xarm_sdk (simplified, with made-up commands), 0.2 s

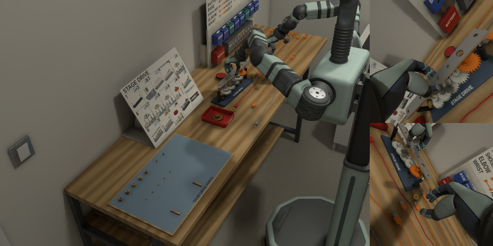R 477 -341 137, 0 0 -100, 96 29 0, 26, tips 12 20 105, 20 59 105, 6 58 106, -8 34 55. L 571 -144 116, 0 0 -100, -100 9 0, 23, tips 13 -21 105, 20 -57 105, 6 -57 105, -9 -36 47. Base. Camera -241 1445 1203, 46 -64 -62, -84 -53 -7
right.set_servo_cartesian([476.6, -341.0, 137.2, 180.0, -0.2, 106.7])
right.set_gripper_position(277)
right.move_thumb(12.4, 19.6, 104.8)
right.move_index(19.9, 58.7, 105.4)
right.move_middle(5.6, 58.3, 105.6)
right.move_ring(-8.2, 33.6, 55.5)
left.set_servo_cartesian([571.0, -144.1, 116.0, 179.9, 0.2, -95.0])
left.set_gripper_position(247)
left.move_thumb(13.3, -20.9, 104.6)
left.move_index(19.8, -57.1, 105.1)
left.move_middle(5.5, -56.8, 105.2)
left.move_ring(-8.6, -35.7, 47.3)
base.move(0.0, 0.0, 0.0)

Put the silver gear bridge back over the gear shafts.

right.set_servo_cartesian([476.5, -341.1, 137.1, 180.0, -0.2, 106.7])
right.set_gripper_position(276)
right.move_thumb(12.4, 19.4, 104.8)
right.move_middle(5.2, 58.4, 105.7)
right.move_ring(-8.2, 33.6, 55.6)
left.set_servo_cartesian([570.9, -144.3, 116.4, 179.9, 0.3, -95.0])
left.set_gripper_position(93)
left.move_thumb(14.3, -33.9, 101.5)
left.move_index(19.2, -51.6, 103.9)
left.move_middle(5.7, -50.0, 102.4)
left.move_ring(-8.6, -35.3, 48.0)
